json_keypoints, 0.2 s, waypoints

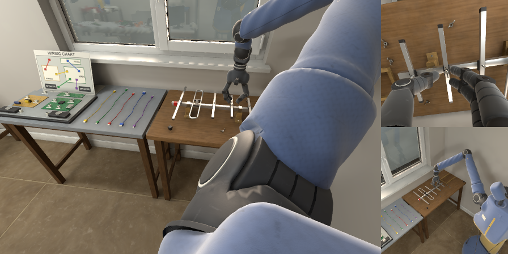R 265 -956 133, 1 -4 -100, 100 10 1, 23, tips 0 -23 176, 15 22 178, -15 22 178. Base. Head -63 40. Camera 90 -86 653, 35 -68 -65, -89 -45 0
{"arm": {"points": [264.0, -951.2, 252.6, 244.0, -957.8, 132.5, 286.5, -953.6, 132.8], "thumb": [0.0, -23.4, 176.4], "index": [15.2, 22.0, 177.8], "middle": [-15.2, 21.7, 178.5]}, "base": [0.0, 0.0, 0.000], "head": [-1.099, 0.694]}

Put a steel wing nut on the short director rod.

{"arm": {"points": [252.1, -944.4, 271.1, 234.4, -966.3, 152.6, 274.7, -956.2, 152.0], "thumb": [0.0, -23.0, 176.4], "index": [15.2, 21.4, 178.2], "middle": [-15.2, 21.1, 178.5]}}
